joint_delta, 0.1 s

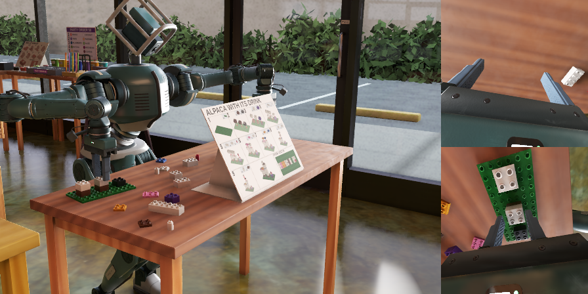R joints 113 92 -110 122 -89 92 -56, 329 -407 56, 0 0 -100, -100 7 0, 40. L joints 111 79 -100 113 98 -98 34, 380 382 117, 0 0 -100, 0 -100 0, 110. Torso joints 221. Base. Camera 1520 -1263 503, -62 74 -24, 77 64 1

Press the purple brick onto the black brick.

R520440502457530507504507 L497501498501498504500500 T502 B500500500
